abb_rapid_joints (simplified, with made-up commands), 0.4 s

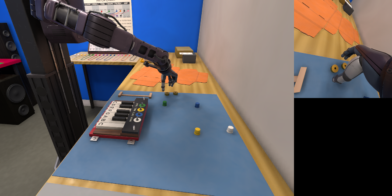R joints 75 31 -104 77 93 -30 -18, 552 -44 50, 0 0 -100, 51 86 0, 61, tips 13 2 105, 20 76 106, 6 77 105, -8 34 56, -18 32 50. Torso joints 712. Base. Camera 557 -806 374, -13 88 -46, 99 14 -2
MoveAbsJ [74.6,30.6,-104.2,76.8,93.2,-29.6,-18.4], v10, fine, tool0;
g_MoveTo 61.4;
Set_thumb [12.6,2.4,104.7];
Set_index [19.9,76.0,105.5];
Set_middle [5.8,76.9,105.4];
Set_ring [-8.3,33.6,55.6];
Set_little [-18.0,32.5,49.9];
Set_torso [711.6];
Set_base [0.0,0.0,0.0];

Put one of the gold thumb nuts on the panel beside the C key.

MoveAbsJ [72.1,29.7,-103.1,74.0,94.7,-29.2,-22.4], v40, fine, tool0;
g_MoveTo 36.4;
Set_thumb [12.6,14.6,104.8];
Set_index [19.9,62.3,105.7];
Set_middle [5.6,62.2,105.6];
Set_ring [-8.4,33.8,55.1];
Set_little [-17.6,32.5,49.3];
Set_base [0.1,0.0,0.0];
